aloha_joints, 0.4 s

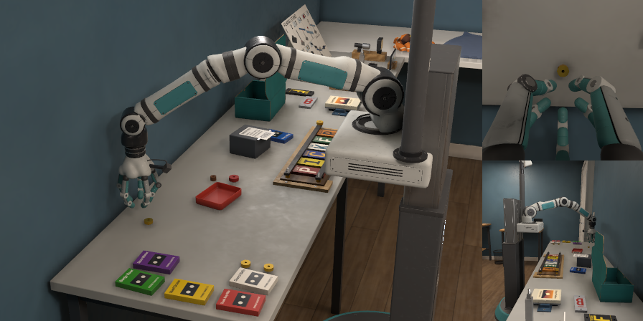R joints -23 66 56 0 58 -14, 710 278 79, 1 0 -100, 79 61 0, 43, tips 0 -30 146, 28 -9 147, 17 24 147, -17 24 147, -28 -9 147. Torso joints 733. Base. Camera -227 1961 1078, 31 -85 -42, -94 -34 -1
[-0.404, 1.147, 0.972, -0.004, 1.016, -0.251, 0.27, 0.000, -0.030, 0.146, 0.028, -0.009, 0.147, 0.017, 0.024, 0.147, -0.017, 0.024, 0.147, -0.028, -0.009, 0.147, 0.733, 0.000, 0.000, 0.000]

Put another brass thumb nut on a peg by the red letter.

[-0.408, 1.140, 1.026, -0.005, 0.970, -0.246, 0.27, 0.000, -0.029, 0.146, 0.028, -0.008, 0.147, 0.018, 0.023, 0.147, -0.017, 0.024, 0.147, -0.028, -0.009, 0.147, 0.733, 0.000, 0.000, 0.000]
